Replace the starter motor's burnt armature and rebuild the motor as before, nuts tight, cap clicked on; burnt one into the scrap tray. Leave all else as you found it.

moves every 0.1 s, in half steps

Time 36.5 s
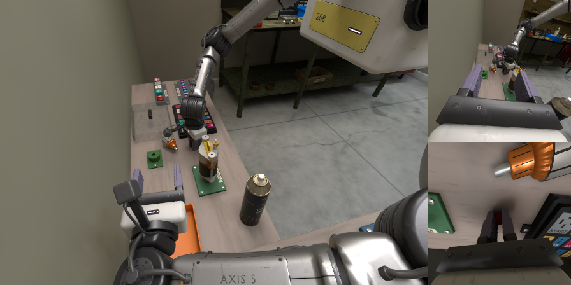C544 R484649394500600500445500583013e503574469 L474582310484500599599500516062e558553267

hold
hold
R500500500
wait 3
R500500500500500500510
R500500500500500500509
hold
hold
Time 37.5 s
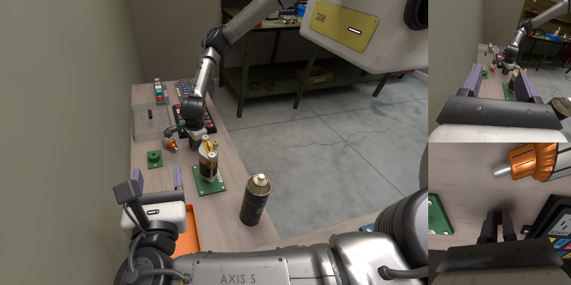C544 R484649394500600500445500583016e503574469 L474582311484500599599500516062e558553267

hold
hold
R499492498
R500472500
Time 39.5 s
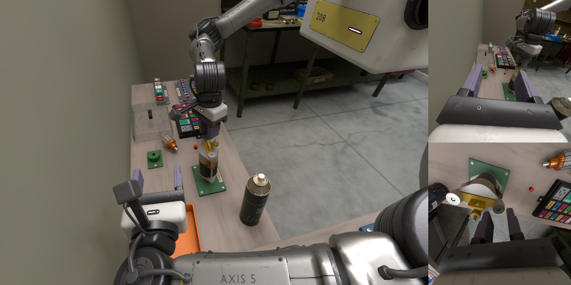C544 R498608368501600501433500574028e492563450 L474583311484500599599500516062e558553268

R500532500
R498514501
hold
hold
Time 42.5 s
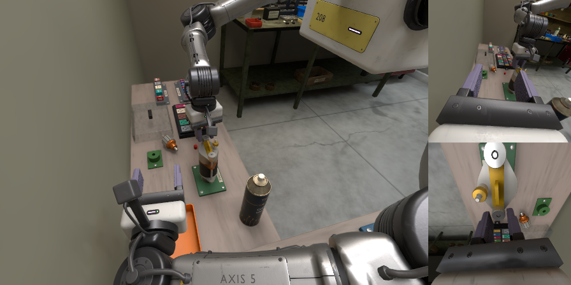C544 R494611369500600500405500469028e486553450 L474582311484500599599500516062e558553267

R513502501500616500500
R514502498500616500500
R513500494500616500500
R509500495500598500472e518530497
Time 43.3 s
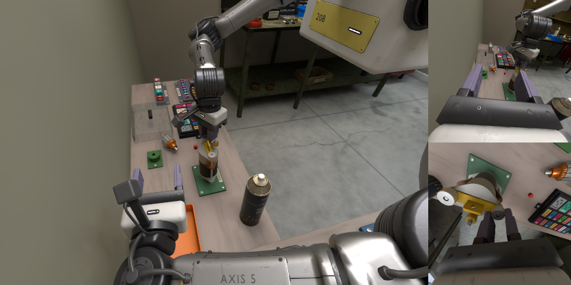C544 R497611369500600500418500558021e491562450 L474582311484500599599500516062e558553267

R488500503500386500500
R487500499500384500500
R489500497500386500500e479458493
R490500494500386500500e480458489
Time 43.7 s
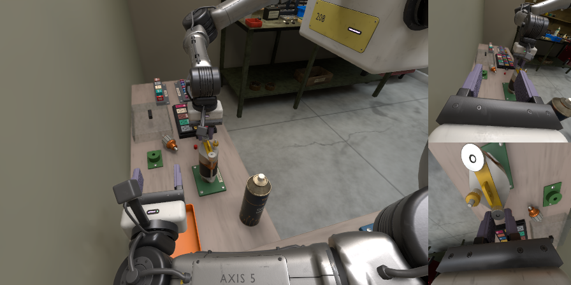C544 R494611369500600500403500475021e487553450 L474582311484500599599500516062e558553267

R492500492500384500500
R493500490500384500500
R495500489500386500500
R499500490500402500510
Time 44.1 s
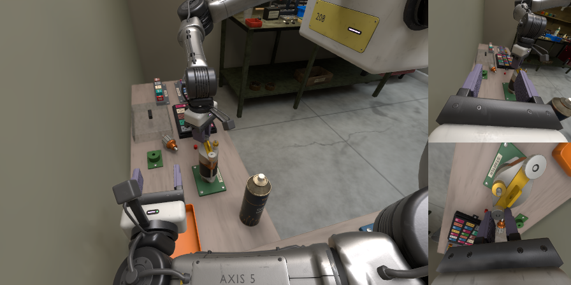C544 R492611368500600500448500415021e484546447 L474582311484500599599500516062e558553267

R500500494500442500507
R504500499500496500500
R506500507500558500500
R505500511500600500500e507520517
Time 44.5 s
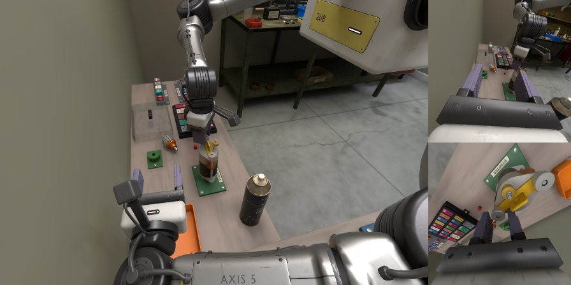C544 R492611367500600500463500407031e484546447 L474582310484500599599500516062e558553267

R505500511500614500500
R508500508500614500500
R512500505500616500500
R511500503500616500500
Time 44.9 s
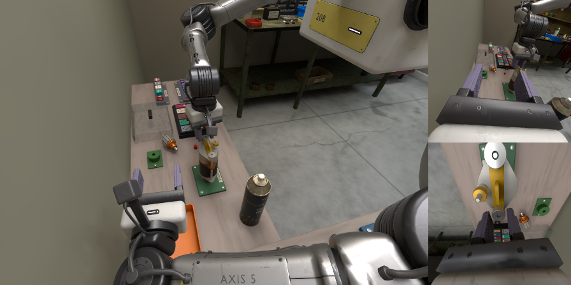C544 R494611369500600500405500469028e487553450 L474582310484500599599500516062e558553267

R511500501500616500500
R512500499500616500500e519534501
R513500496500614500500e520534498
R509500493500598500472e520532497
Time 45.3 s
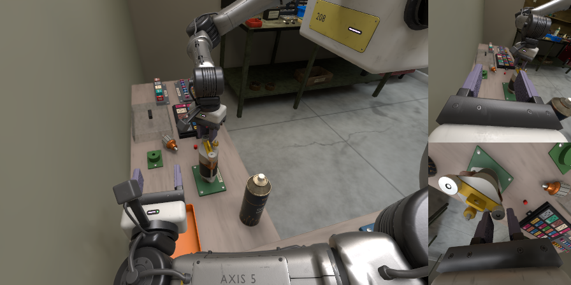C544 R497611369500600500415500553028e491561450 L474582310484500599599500516062e558553267

R505502496500558500500e512520497
R500500500500504500500
R495500504500442500500
R489500505500400500500
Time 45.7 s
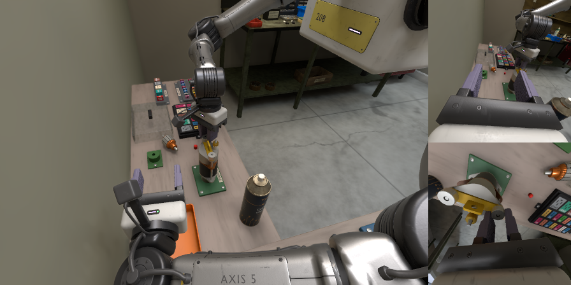C544 R497611369500600500419500558022e491561450 L474583311484500599599500516062e558553267

R488500503500386500500
R488500501500384500500
R489500497500384500500e479458493
R488500495500384500500e480458489
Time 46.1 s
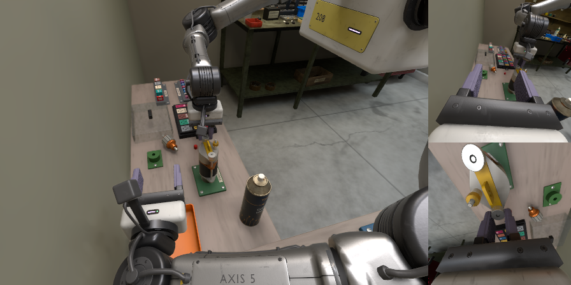C544 R494611369500600500403500474021e487553450 L474582311484500599599500516062e558553267

R492500492500386500500e484464486
R493500491500386500500
R495500489500384500500
R497500490500402500510
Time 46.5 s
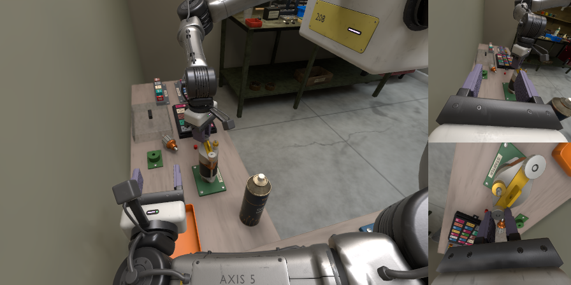C544 R492611368500600500457500409021e484546447 L474582310484500599599500516062e558553267

R500500494500442500507
R501500498500478500500
hold
hold
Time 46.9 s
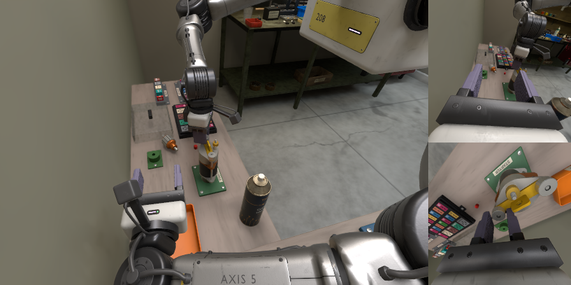C544 R492611367500600500483500401028e483544445 L474582311484500599599500516062e558553267

hold
hold
R504500505500548500500
R505500511500596500500
R508502512500614500500e509524516
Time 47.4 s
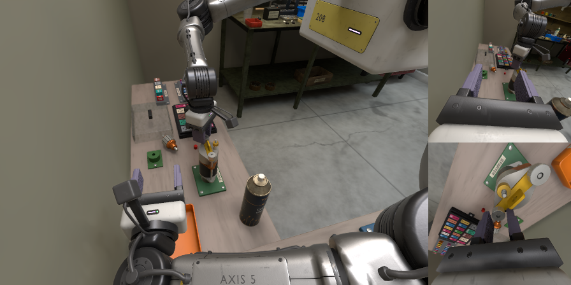C544 R492611367500600500459500409028e484547447 L474582310484500599599500516062e558553267

R507500509500616500500
R510500506500616500500
R512500505500614500500
R513500503500616500500
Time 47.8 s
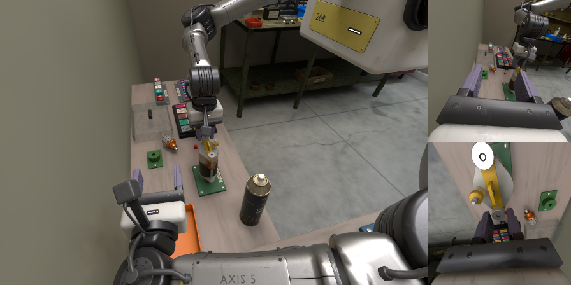C544 R494611369500600500401500484028e487554450 L474582310484500599599500516062e558553267

R512500499500616500500
R511502495500616500500
R511502495500608500472e520532497
R507500496500570500500
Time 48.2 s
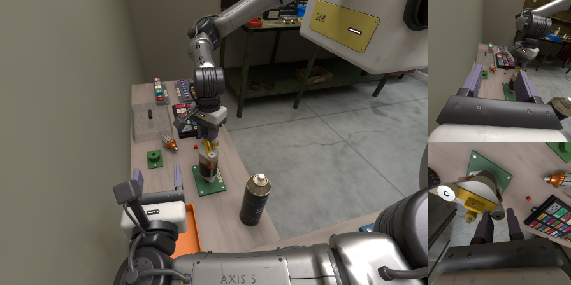C544 R497611369500600500418500557028e492562450 L474582310484500599599500516062e558553267

R501498498500522500500
R497500503500460500500
R491500507500408500500
R489500505500388500500
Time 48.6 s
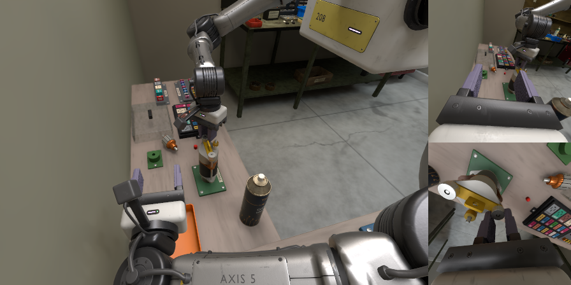C544 R496611369500600500411500545021e490560451 L474582311484500599599500516062e558553267

R488500501500386500500
R487500499500384500500
R489500497500384500500e480458489
R490500494501384502500
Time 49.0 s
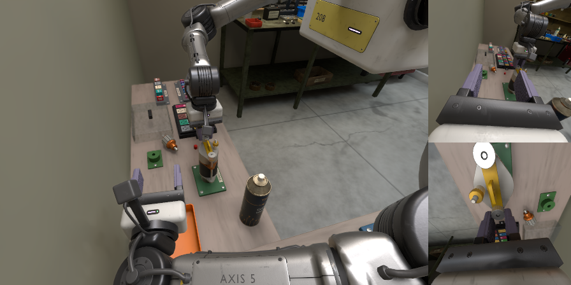C544 R493611369500600500408500460021e486551450 L474582311484500599599500516062e558553267

R492500492501384502500
R495500489501384502500
R497500488501392502510
R500500494500430500507
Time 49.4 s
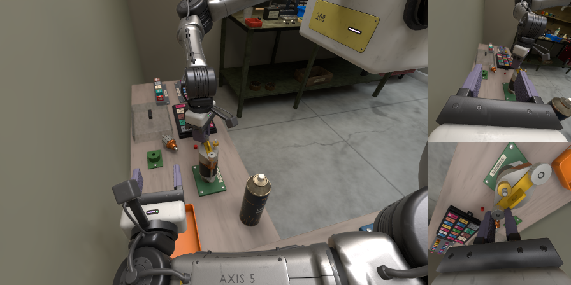C544 R492611367500600500470500405021e483545446 L474582311484500599599500516062e558553268

R501500498500478500500
R503500503501540502500
R503500510501592502500
R506500513500612500500e509526518
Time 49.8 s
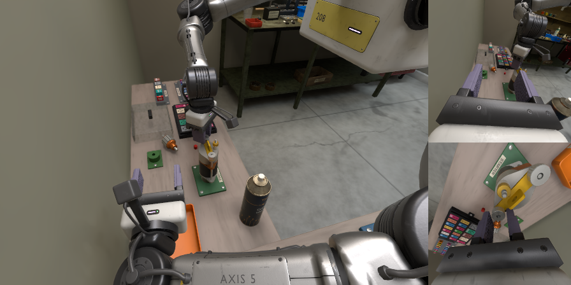C544 R492611368500600500449500414028e484547447 L474582310484500599599500516062e558553267

R507500510500614500500e511526516
R510500506500616500500e513530511
R513500503500616500500e515534510
R513500501500616500500e517536508
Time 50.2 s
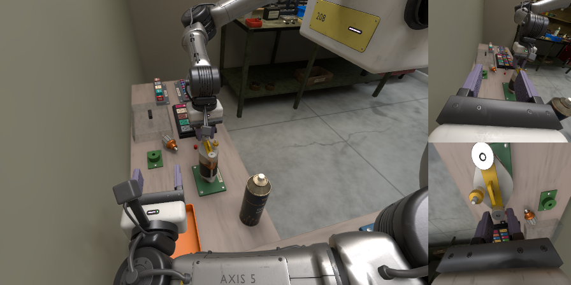C544 R494610369500600500401500484028e487553450 L474582310484500599599500516062e558553268

R512500499500616500500e518538505
R512500497500614500500e521538500
R511502495500608500472e522536498
R507502496500570500500
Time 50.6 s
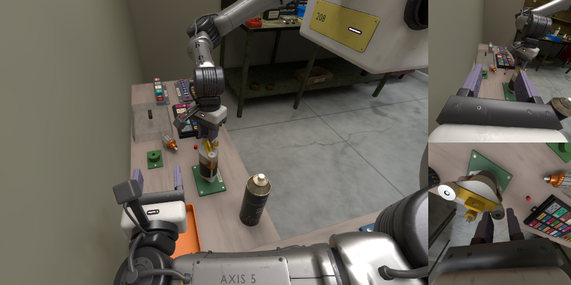C544 R497610369500600500418500557028e491561450 L474582310484500599599500516062e558553267

R501500498500522500500
R495498504500460500500
R491498505500408500500
R488498503500388500500
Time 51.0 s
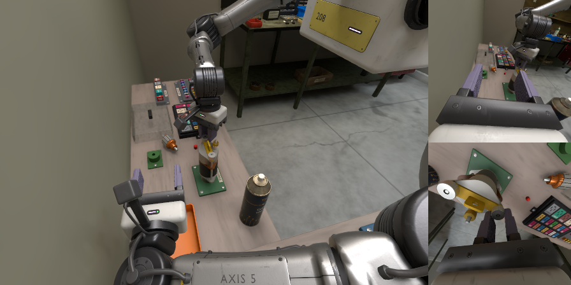C544 R496611369500600500411500545021e490559450 L474583311484500599599500516062e558553268

R488498501500386500500
R487498499500384500500
R488498495500384500500e479458491
R490498493500384500500e482460486
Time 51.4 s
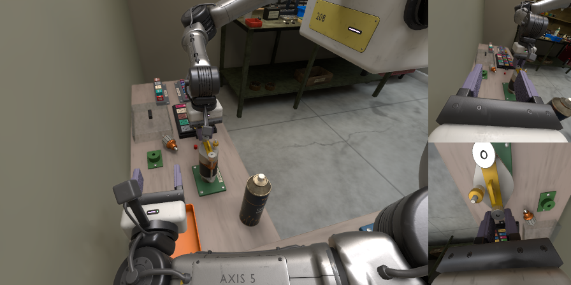C544 R493611369500600500408500460021e486551449 L474583311484500599599500516062e558553267

R492498492500384500500e486466485
R495498489500384500500e487466485
R497498488500392500510
R500498494500430500507
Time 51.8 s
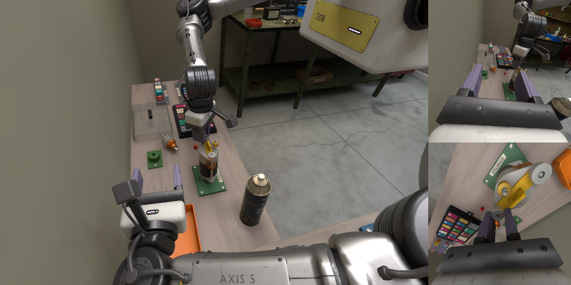C544 R491611367500600500470500405021e483544446 L474582310484500599599500516062e558553267

R504498499500478500500
R504498505500540500500
R503500510500592500500
R505502511500612500500
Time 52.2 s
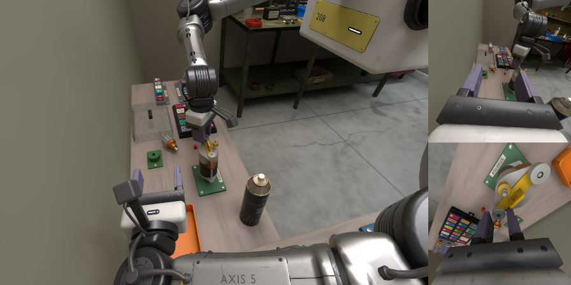C544 R492610368500600500449500414028e484546447 L474582310484500599599500516062e558553267

R509502510500616500500
R512500507500616500500e513530509
R511500503500614500500e513528509
R511500501500616500500e516534506
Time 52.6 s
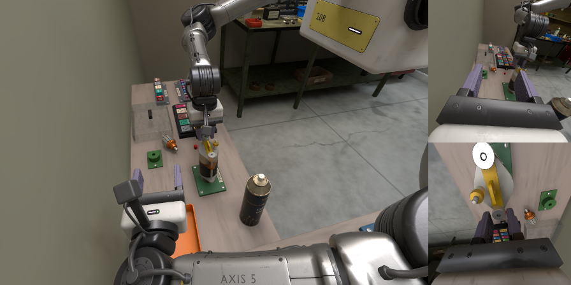C544 R494610369500600500401500484028e487553450 L474582310484500599599500516062e558553267

R512502499500616500500e520538505
R512502497500616500500e521538500
R511500495500608500472
R507500496500570500500
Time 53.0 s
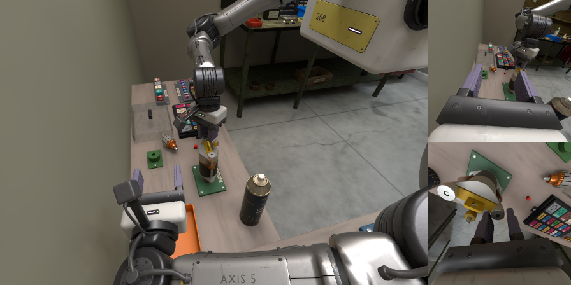C544 R497610369500600500424500564028e491561450 L474583311484500599599500516062e558553267

R501500498500520500500
R494500502500460500500
R491500505500410500500
R489498505500388500500
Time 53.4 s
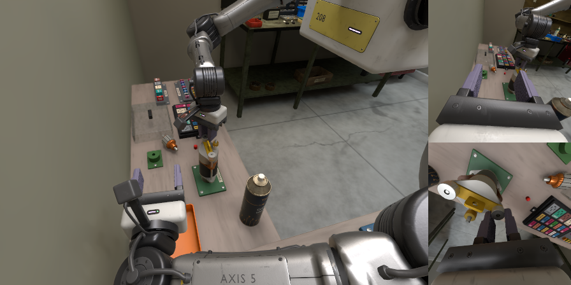C544 R496611369500600500411500546021e490559450 L474582311484500599599500516062e558553267

R488498501500384500500
R487498499500384500500e478456496
R489498497500384500500e480458489
R490498494500384500500e484464488
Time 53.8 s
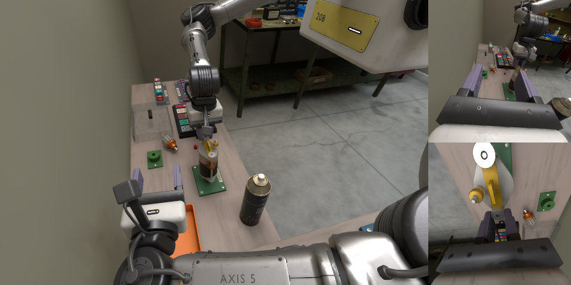C544 R493610369500600500408500460021e486551449 L474582311484500599599500516062e558553267

R492498492500386500500e486466487
R495498489500384500500e488468480
R497498490500392500510e491474484
R500498494500430500507e495482489
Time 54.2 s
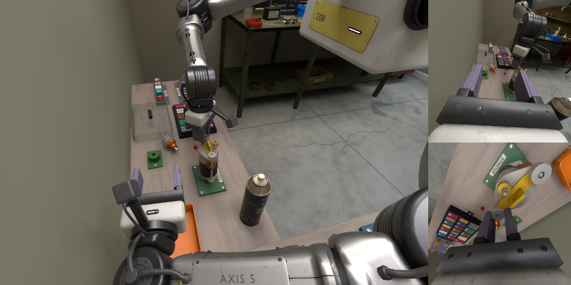C544 R492610367500600500461500408021e483544446 L474582311484500599599500516062e558553267

R501498498500470500500
hold
R502498501500498500500
hold
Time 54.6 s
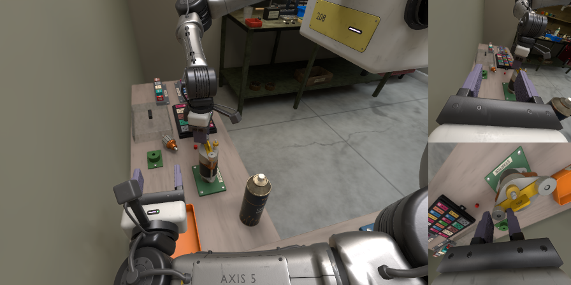C544 R492610367500600500483500401028e483543445 L474583311484500599599500516062e558553268

hold
hold
hold
R501502504500550500500
R505502509500598500500
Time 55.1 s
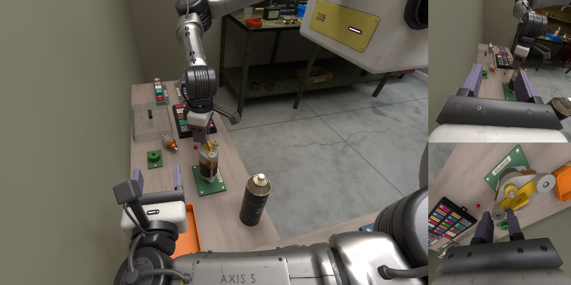C544 R492610367500600500469500405028e483544446 L474582310484500599599500516062e558553268

R507502510500614500500
R509500510500614500500
R510500507500614500500e512530513
R512500505500616500500e513530509
